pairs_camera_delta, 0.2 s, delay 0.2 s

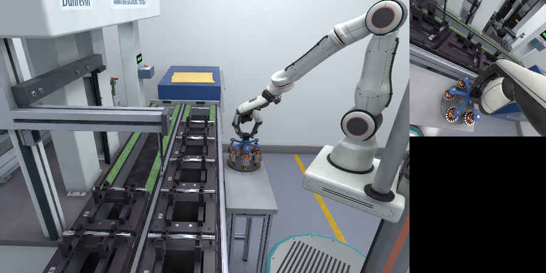R 200 -12 1272, -1 90 43, -97 -11 22, 27, tips 22 42 176, 34 90 178, 8 91 178, -14 61 80, -31 59 72. Base. Camera 1494, 1 -90 -44

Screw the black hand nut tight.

position x=+0 y=-1 z=-1 rotation rx=+0.8 ry=+4.8 rz=+2.3 grip=+3 thumb thumb_x=+0 thumb_y=-1 thumb_z=+0 index index_x=+0 index_y=+2 index_z=+0 middle middle_x=+0 middle_y=+1 middle_z=+0 ring ring_x=+0 ring_y=+0 ring_z=+0 little little_x=+1 little_y=+0 little_z=+0 | base forward=+0 left=+0 turn_left=+0.0
